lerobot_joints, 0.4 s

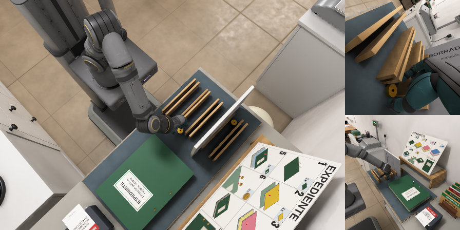R joints -17 18 -30 119 65 52 -140, 459 30 882, 25 -5 -97, 21 98 0, 25, tips 13 13 104, 13 65 105, 5 37 62. Torso joints 497. Base. Camera 605 -162 1833, -21 21 -95, 72 69 0
{"j1.pos": -16.6, "j2.pos": 17.6, "j3.pos": -30.1, "j4.pos": 119.1, "j5.pos": 64.9, "j6.pos": 51.9, "j7.pos": -139.6, "grip.pos": 31, "thumb_x.pos": 12.7, "thumb_y.pos": 13.5, "thumb_z.pos": 104.5, "index_x.pos": 12.8, "index_y.pos": 65.2, "index_z.pos": 105.1, "middle_x.pos": 5.2, "middle_y.pos": 36.6, "middle_z.pos": 62.4, "t1.pos": 497.0, "forward.pos": 0.0, "left.pos": 0.0, "turn_left.pos": 0.0}

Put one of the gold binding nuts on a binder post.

{"j1.pos": -15.5, "j2.pos": 20.6, "j3.pos": -28.9, "j4.pos": 119.2, "j5.pos": 68.2, "j6.pos": 51.1, "j7.pos": -143.1, "grip.pos": 31, "thumb_x.pos": 12.8, "thumb_y.pos": 13.2, "thumb_z.pos": 104.5, "index_x.pos": 12.8, "index_y.pos": 65.4, "index_z.pos": 105.1, "middle_x.pos": 5.2, "middle_y.pos": 36.6, "middle_z.pos": 61.8, "t1.pos": 497.0, "forward.pos": -0.1, "left.pos": 0.2, "turn_left.pos": 0.0}
